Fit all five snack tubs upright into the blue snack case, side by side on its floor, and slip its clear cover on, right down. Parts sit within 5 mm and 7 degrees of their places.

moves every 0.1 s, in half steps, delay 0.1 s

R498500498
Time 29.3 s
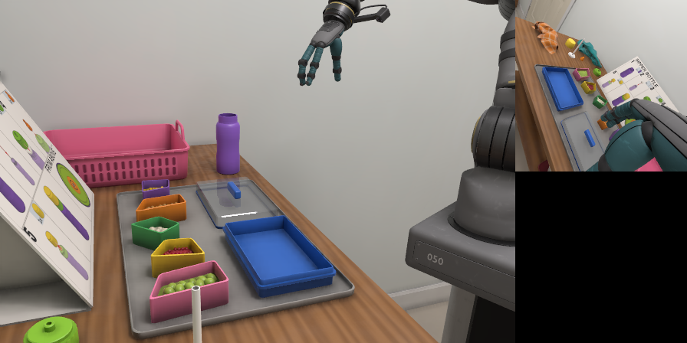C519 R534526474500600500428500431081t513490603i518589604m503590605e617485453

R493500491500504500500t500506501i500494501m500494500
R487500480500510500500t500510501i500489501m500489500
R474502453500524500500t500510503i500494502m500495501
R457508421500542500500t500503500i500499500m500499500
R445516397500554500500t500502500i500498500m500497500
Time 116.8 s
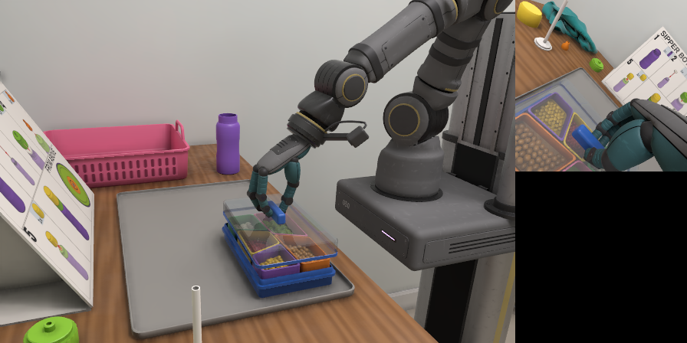C519 R509568405500600500406500465010t513528604i518551605m504551605e594484448

hold
hold
R500502502502498500500
R500506502502496502500
R500510502
R500512502
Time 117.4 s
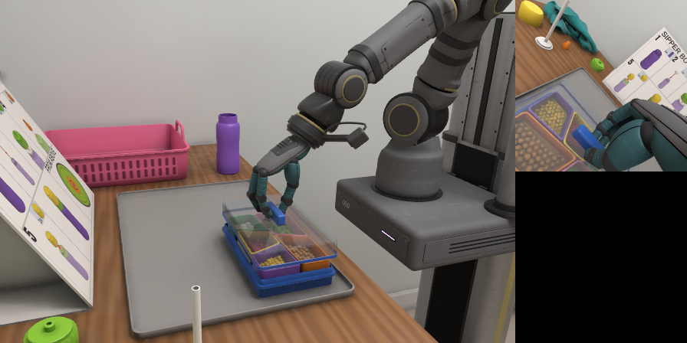C519 R509568405499600501407499464010t513528604i518551605m504551605e594484448

R500514502
R500514502
R498514502
R498514502
R498514502
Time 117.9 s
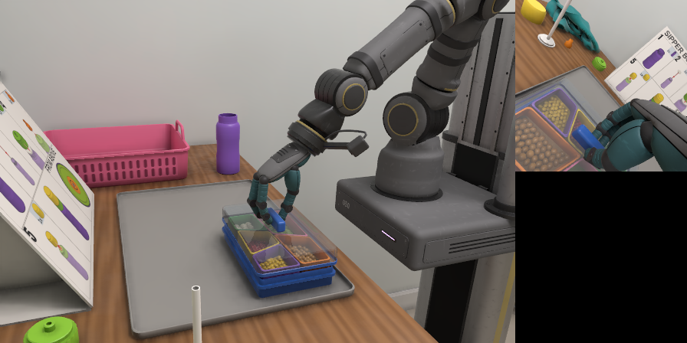C519 R509571405499600501407499463010t513528604i518551605m504550605e593484447

R498514500
R498514500
R500514500
R500510502
hold
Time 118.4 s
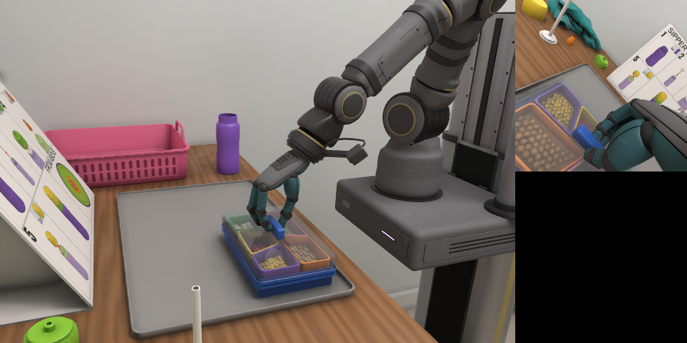C519 R509574405499600501407499463010t513528604i518551605m504551605e591484446

R498502502
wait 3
Rt500505499i500497500m500498500
Rt500501500i500499500m500499500
Rt500499500i500501500m500501500
Rt500499500i500502500m500502500
Rt500498500i500503500m500503500
hold
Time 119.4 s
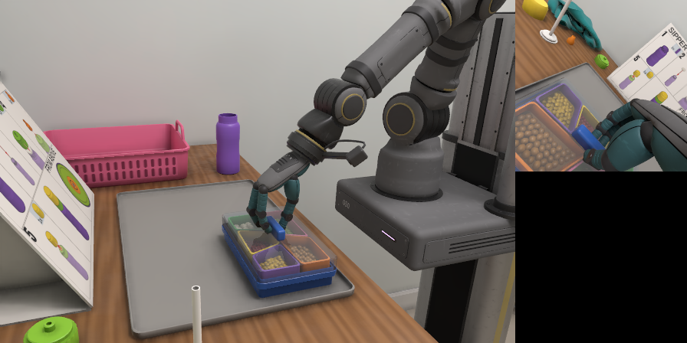C519 R509574405499600501407499463013t513526604i518552605m504552605e591484446

Rt500498500
Rm500502500
Ri500501500
Rt500499500
R498496502t500495500i500505500m500504500
R498490502t500493500i500507500m500507500
R498476502
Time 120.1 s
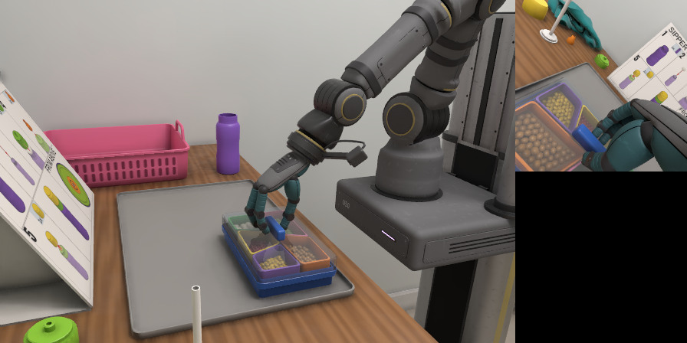C519 R509574405499600501407499464022t513522604i518556605m504557605e591484446

R498458500
R500434500
R500412500t500499500
R500400502
R498400502
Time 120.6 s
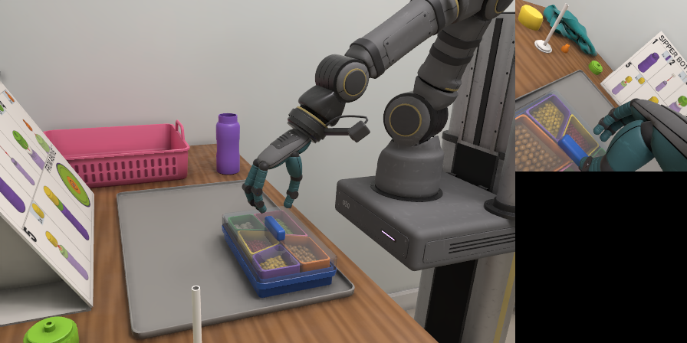C519 R509563405498600501407499463032t513517604i518561605m504562605e595483449

R498412502
R498428502
R498450502
hold
R498488500
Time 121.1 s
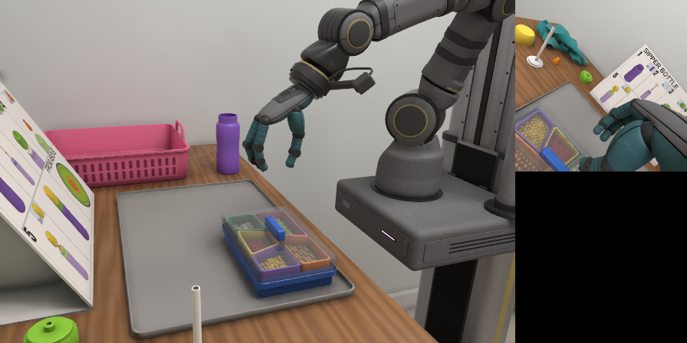C519 R509548405498600501407499463032t513517604i518561605m504562605e601484452

hold
hold
hold
hold
hold
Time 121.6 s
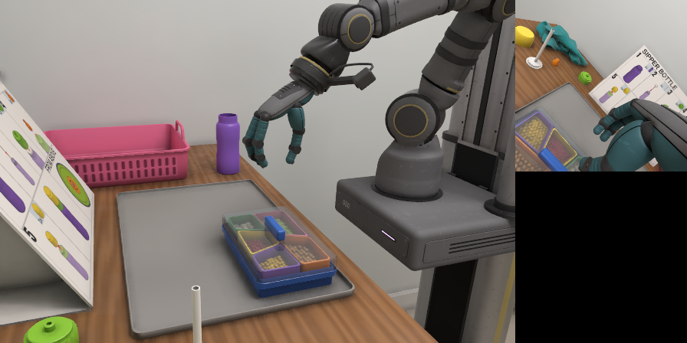C519 R509547405499600501407499463032t513517604i518561605m504562605e601484452

hold
hold
hold
hold
hold
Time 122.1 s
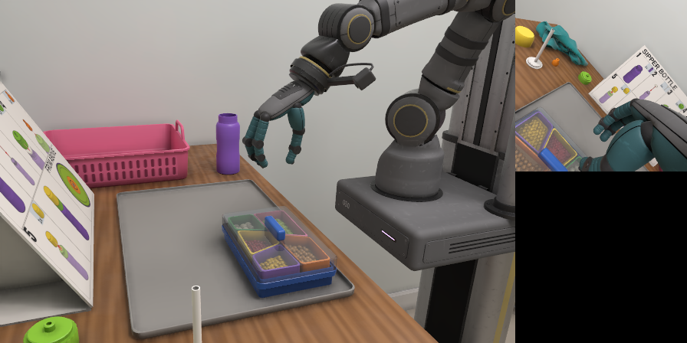C519 R509547405499600501407499463032t513517604i518561605m504562605e601484452

done
